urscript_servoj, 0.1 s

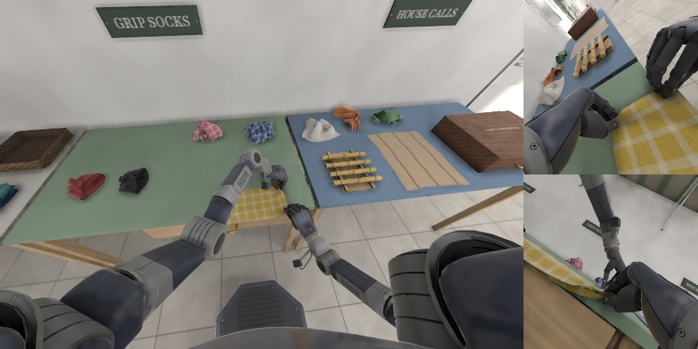R joints -67 -32 31 74 26 48 -5, 426 -157 815, 80 31 -51, 47 20 86, 0, tips 16 38 126, 21 52 126, 3 51 126, -12 47 122, -28 49 109. L joints -26 48 -2 35 36 -63 -65, 544 -139 823, 1 -3 -100, -16 99 -3, 0, tips 15 -40 125, 23 -54 126, 4 -53 127, -12 -47 121, -28 -49 109. Torso joints 638. Base. Camera 108 -10 1492, 61 -7 -79, -12 -99 0
servoj([-1.1647, -0.5573, 0.5333, 1.2935, 0.4550, 0.8448, -0.0828]) # right
rq_move(255) # right
set_thumb([0.016, 0.038, 0.126]) # right
set_index([0.021, 0.052, 0.126]) # right
set_middle([0.003, 0.051, 0.126]) # right
set_ring([-0.012, 0.047, 0.122]) # right
set_little([-0.028, 0.049, 0.109]) # right
servoj([-0.4507, 0.8391, -0.0345, 0.6153, 0.6318, -1.0909, -1.1270]) # left
rq_move(255) # left
set_thumb([0.015, -0.040, 0.125]) # left
set_index([0.023, -0.054, 0.126]) # left
set_middle([0.004, -0.053, 0.127]) # left
set_ring([-0.012, -0.047, 0.121]) # left
set_little([-0.028, -0.049, 0.109]) # left
set_torso([0.638])
set_base([0.000, 0.000, 0.0000])

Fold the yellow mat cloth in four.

servoj([-1.1467, -0.5987, 0.5243, 1.3989, 0.4734, 0.7196, -0.1766]) # right
rq_move(254) # right
set_thumb([0.017, 0.058, 0.119]) # right
set_index([0.020, 0.039, 0.121]) # right
set_middle([0.005, 0.045, 0.122]) # right
set_ring([-0.012, 0.046, 0.121]) # right
servoj([-0.4439, 0.8191, -0.0271, 0.6576, 0.6399, -1.1053, -1.1316]) # left
set_thumb([0.019, -0.074, 0.107]) # left
set_index([0.019, -0.033, 0.117]) # left
set_middle([0.005, -0.041, 0.120]) # left
